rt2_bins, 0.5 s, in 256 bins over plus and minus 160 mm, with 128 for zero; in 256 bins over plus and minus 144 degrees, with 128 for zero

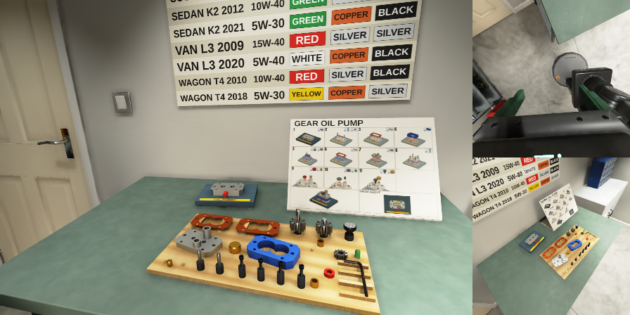R 233 279 441, 0 0 -100, 0 -100 0, 110. Base. Camera 296 -576 410, 78 56 -28, 57 -82 -5

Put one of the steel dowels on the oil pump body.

0 129 127 128 128 128 128 0 204 40 135
